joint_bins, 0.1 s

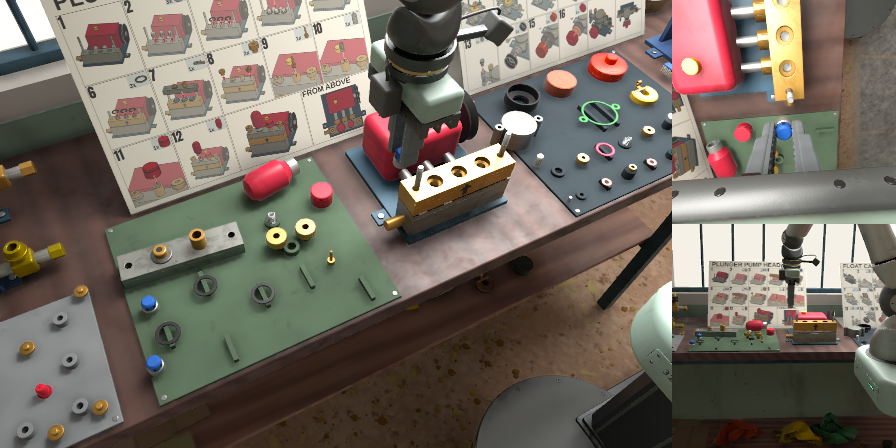R joints 25 21 -35 113 16 50 -68, 304 -365 154, 0 0 -100, 0 100 0, 16. Torso joints 531. Camera 587 5 621, -28 -53 -80, -89 45 1

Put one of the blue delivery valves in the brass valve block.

132 121 125 135 124 127 123 30 128
